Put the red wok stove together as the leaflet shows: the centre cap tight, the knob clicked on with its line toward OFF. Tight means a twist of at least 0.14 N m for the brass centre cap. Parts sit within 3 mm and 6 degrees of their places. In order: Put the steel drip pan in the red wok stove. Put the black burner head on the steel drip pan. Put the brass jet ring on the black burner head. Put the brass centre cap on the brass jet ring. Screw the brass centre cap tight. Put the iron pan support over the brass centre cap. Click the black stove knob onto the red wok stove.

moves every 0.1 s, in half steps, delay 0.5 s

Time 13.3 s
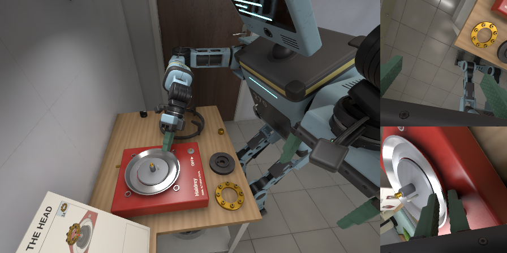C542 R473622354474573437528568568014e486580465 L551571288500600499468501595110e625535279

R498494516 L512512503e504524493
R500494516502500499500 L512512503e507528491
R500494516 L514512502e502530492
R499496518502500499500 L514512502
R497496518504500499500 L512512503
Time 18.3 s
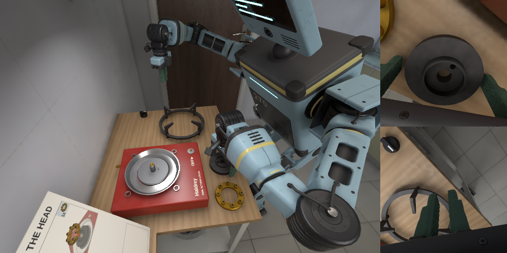C542 R464601451500600500538500592014e503564515 L528642352500600500453500588109e561593283

L496446501500516500500e491464502
L486422498499534502500
L475410493499552502500
L463416490500564500500
L456432488500570500500
L454448487500574500500
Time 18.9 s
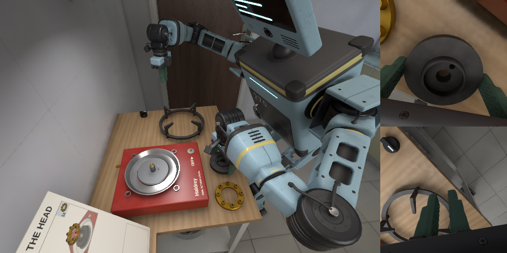C542 R464601451500600500538500592014e503564515 L528639352500600500457500590099e560592283

L454458487499574502500e489468511
L453466489499574502500e491460510
L454470487499574502500e491472510
L456478488500574500500e488484513
L456480488499574502500
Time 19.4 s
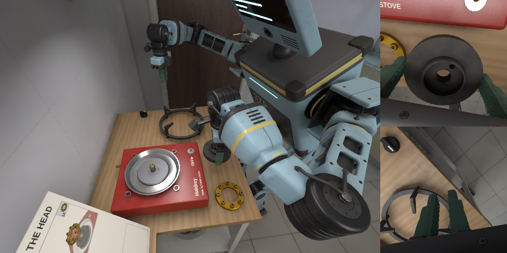C542 R464601451500600500538500592014e503564515 L520619350500600500509500600099e557581284

L458482488499574502500e488486513
L458484488499574502500e490474514
L456486488499574502500e487482515
L455488489499574502500e482492520
L456492488500572500500e482498520
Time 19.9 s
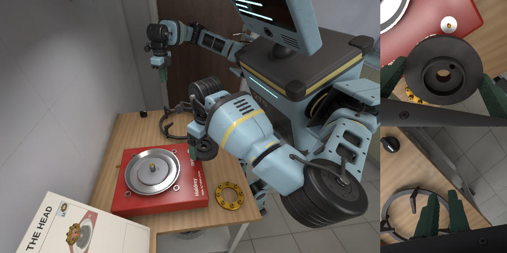C542 R464601451500600500538500592014e503564515 L508611346501600500570499571099e554574287

R500498500 L452488486499572502500e481496522
L448492485499574502500e478500525
L444496484500574500500e475500530
L436498482500574500500e476498533
Re502494501 L429502480499572502500e474496541
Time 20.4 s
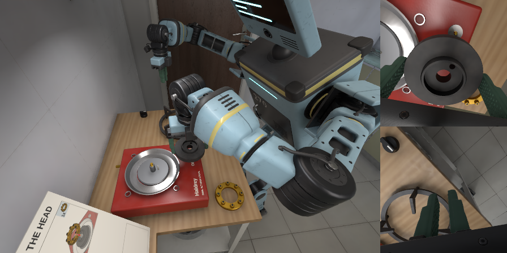C542 R464601451500600500538500592014e503564514 L496608343500600500599500510099e551571291

L422508480499568502500e469500550
L422516480499560502500e468504555
L440528483499546502500e470508548
L461526489499532502500e483508531
L483516495499516502500e492504514
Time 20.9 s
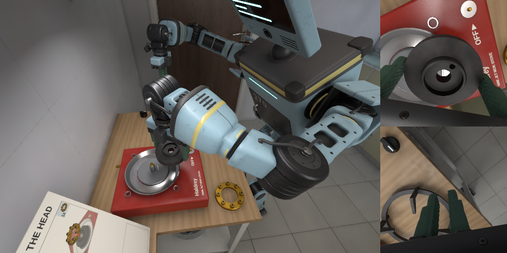C542 R464602451500600500538500592014e503564514 L480607339501600500584499445099e545571299

hold
hold
L500496500
hold
L505496497500502500500
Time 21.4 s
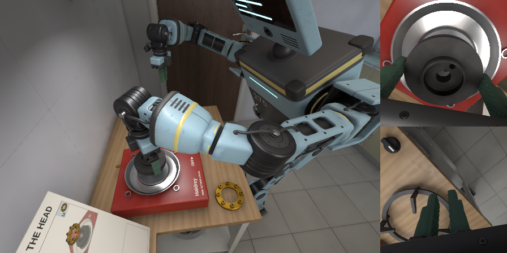C542 R464601451500600500538500592014e504563515 L465613335500600501553500415099e537572311

L507498496
L505502495
L502508501
L501510502
L500510500
L501508498
